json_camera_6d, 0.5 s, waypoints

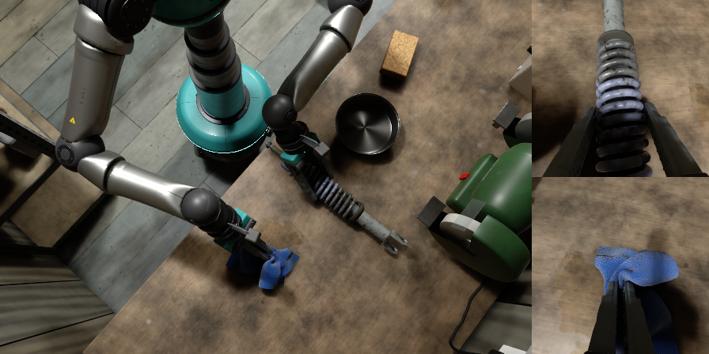R -1 168 965, 52 49 70, -54 82 -18, 6. L 124 19 994, 43 63 65, -62 73 -30, 56. Camera 1884, 0 -21 -98
{"right": {"position": [-0.001, 0.168, 0.965], "rotation": [0.662, 0.281, -0.695, -0.537, 0.825, -0.178], "gripper": 0.006}, "left": {"position": [0.124, 0.019, 0.994], "rotation": [0.659, 0.274, -0.700, -0.620, 0.725, -0.299], "gripper": 0.056}}

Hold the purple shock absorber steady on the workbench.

{"right": {"position": [0.028, 0.202, 0.938], "rotation": [0.642, 0.316, -0.699, -0.580, 0.796, -0.173], "gripper": 0.005}, "left": {"position": [0.124, 0.019, 0.994], "rotation": [0.658, 0.277, -0.701, -0.622, 0.724, -0.297], "gripper": 0.046}}
